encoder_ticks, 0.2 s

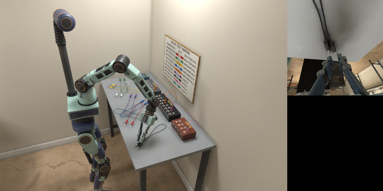R joints 39 51 13 100 -52 59 -28, 337 -348 63, -46 -35 -82, 60 -80 0, 19. Torso joints 442. Base. Camera 41 -1360 1098, 25 80 -54, 95 -30 0
2496,2631,2190,3186,1462,2715,1731,19,442,0,0,2048

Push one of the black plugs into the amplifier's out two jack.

2518,2644,2164,3209,1428,2666,1733,19,442,0,0,2048
